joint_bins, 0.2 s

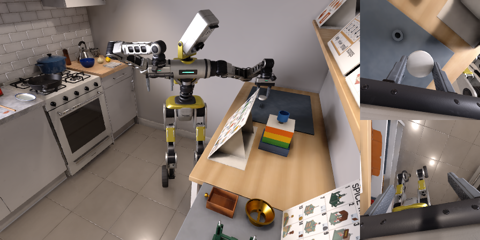R joints 137 43 -106 107 -54 97 -119, 364 -173 1185, 0 0 -100, 0 -100 0, 110. L joints -54 51 87 128 -91 113 -8, 189 487 1036, 20 -3 -98, -12 -99 0, 52. Torso joints 428. Base. Camera 1391 -141 1632, -84 6 -53, 7 100 0

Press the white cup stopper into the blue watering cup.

128 128 128 128 128 128 128 255 132 171 120 108 133 124 162 97 128 128 128 128
